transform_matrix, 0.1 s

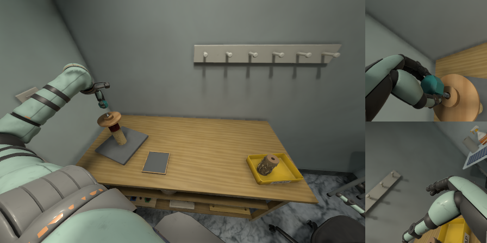R 428 -271 309, 68 72 11, 73 -68 -4, 81, tips 13 -10 103, 18 89 104, 3 90 105. L 297 685 338, 1 0 -100, -48 -88 -1, 34, tips 13 -14 104, 19 -60 105, 3 -60 105. Base. Head 33 40. Camera 81 48 679, 62 42 -67, 54 -84 -2
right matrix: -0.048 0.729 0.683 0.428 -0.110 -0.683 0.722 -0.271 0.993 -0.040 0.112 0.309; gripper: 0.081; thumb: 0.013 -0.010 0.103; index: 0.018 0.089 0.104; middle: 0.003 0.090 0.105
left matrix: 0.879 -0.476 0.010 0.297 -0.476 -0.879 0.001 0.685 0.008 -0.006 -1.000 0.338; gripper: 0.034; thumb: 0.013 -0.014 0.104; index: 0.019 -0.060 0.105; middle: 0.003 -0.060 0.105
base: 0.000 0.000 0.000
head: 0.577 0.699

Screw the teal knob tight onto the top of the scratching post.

right matrix: -0.047 0.729 0.683 0.429 -0.110 -0.683 0.722 -0.271 0.993 -0.042 0.113 0.309
left matrix: 0.885 -0.466 0.011 0.291 -0.466 -0.885 0.000 0.690 0.010 -0.005 -1.000 0.328; gripper: 0.019; thumb: 0.015 -0.034 0.099; index: 0.018 -0.046 0.102; middle: 0.004 -0.053 0.103
head: 0.575 0.699
